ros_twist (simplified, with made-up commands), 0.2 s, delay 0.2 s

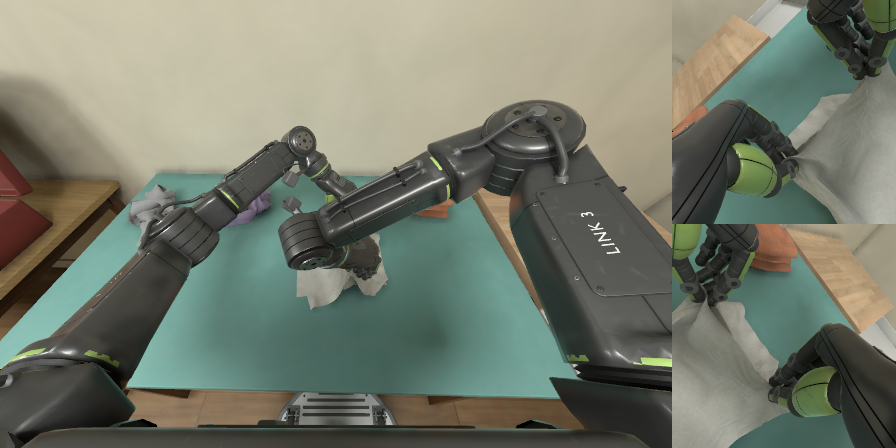R 374 -36 931, 7 1 -100, 52 -85 3, 0, tips 15 38 126, 22 50 125, 3 47 126, -13 47 121, -28 49 110. L 513 -14 929, -8 -1 -100, 24 97 -3, 0, tips 17 -42 123, 21 -55 126, 4 -54 125, -13 -50 121, -27 -52 109. Base. Head 0 48. Camera 103 1 1371, 67 0 -74, 0 -100 0

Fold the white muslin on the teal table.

right_twist: {linear: {x: 0.015, y: -0.029, z: 0.105}, angular: {x: -0.03, y: 0.01, z: 0.53}}
right_gripper: {position: 0.000}
right_thumb: {thumb_x: 0.000, thumb_y: 0.000, thumb_z: 0.000}
right_index: {index_x: 0.000, index_y: 0.000, index_z: 0.000}
right_middle: {middle_x: 0.000, middle_y: 0.000, middle_z: 0.000}
right_ring: {ring_x: 0.000, ring_y: 0.000, ring_z: 0.000}
right_little: {little_x: 0.000, little_y: 0.000, little_z: 0.000}
left_twist: {linear: {x: -0.001, y: 0.045, z: 0.108}, angular: {x: -0.04, y: 0.00, z: 0.57}}
left_gripper: {position: 0.000}
left_thumb: {thumb_x: 0.000, thumb_y: 0.000, thumb_z: 0.000}
left_index: {index_x: 0.000, index_y: 0.000, index_z: 0.000}
left_middle: {middle_x: 0.000, middle_y: 0.000, middle_z: 0.000}
left_ring: {ring_x: 0.000, ring_y: 0.000, ring_z: 0.000}
left_little: {little_x: 0.000, little_y: 0.000, little_z: 0.000}
cmd_vel: {linear: {x: 0.000, y: 0.000}, angular: {z: 0.00}}
head: {pan: 0.00, tilt: 0.00}
